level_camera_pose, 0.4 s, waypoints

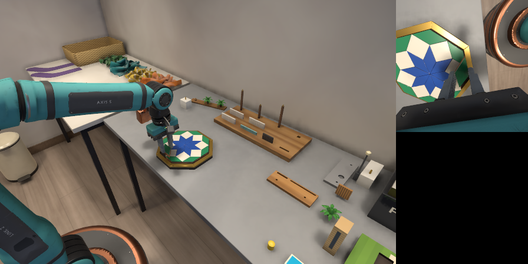R -150 570 684, 1 100 0, -75 1 -67, 28. Base. Camera 637, -3 59 81, 100 5 0
R463642421501600500425501433028 B500500500

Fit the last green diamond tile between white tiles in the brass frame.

R456645428500600501425500434024
